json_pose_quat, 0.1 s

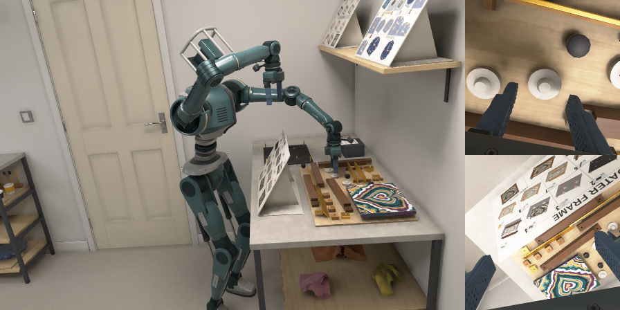R 408 -83 463, 0 0 -100, 0 100 0, 110. L 593 181 58, 0 1 -100, 40 -92 -1, 54. Base. Camera 997 -1522 770, -47 82 -33, 88 46 -11
{"right": {"position": [0.408, -0.083, 0.463], "rotation": [0.000, 0.000, 1.000, 0.000], "gripper": 0.110}, "left": {"position": [0.593, 0.181, 0.058], "rotation": [0.004, -0.979, -0.206, 0.001], "gripper": 0.054}, "base": [0.000, 0.000, 0.000]}

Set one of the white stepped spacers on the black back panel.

{"left": {"position": [0.594, 0.180, 0.051]}}
